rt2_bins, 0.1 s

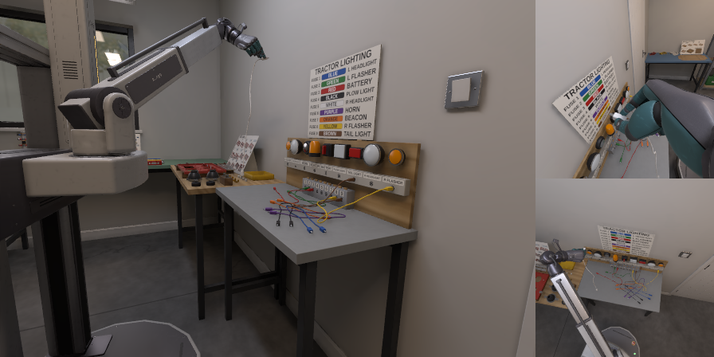R 601 424 1420, 69 14 -71, 21 -98 1, 0, tips 18 39 122, 16 61 122, 7 33 70, -8 29 64, -17 31 57. Base. Camera 334 -853 1074, 23 96 -17, 97 -23 2

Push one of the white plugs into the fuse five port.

0 128 128 128 128 128 128 255 128 128 128 128 128 128 128 128 128 128 128 128 128 128 128 128 128 128
